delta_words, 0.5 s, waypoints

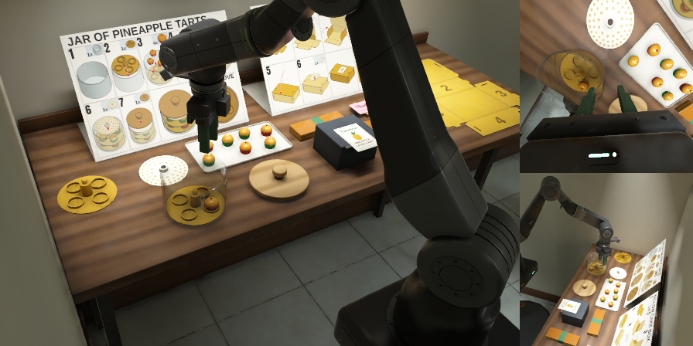R -85 609 861, 0 100 -1, 27 1 96, 40. Base. Camera 739, 3 63 78, 100 -4 0

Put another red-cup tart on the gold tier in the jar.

R left 13 down 34 away 111 tipaway 0 B500500500
